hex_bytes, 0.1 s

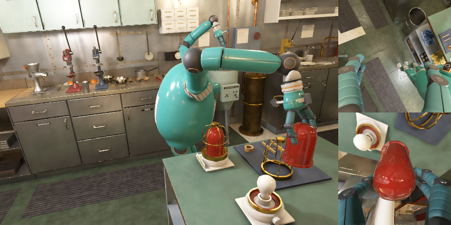R 407 350 617, 17 93 -31, 83 3 56, 76, tips 0 -47 145, 12 47 146, -12 45 147. L 420 179 1730, 34 90 -28, -29 -18 -94, 126, tips 0 75 145, 12 -74 147, -12 -74 147. Base. Camera 617, -2 37 93, 100 6 0

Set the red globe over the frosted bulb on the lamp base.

83E6DA8118197ED87783D800800800800800800800800800800800800800800800000800800800800800800800800800800800800
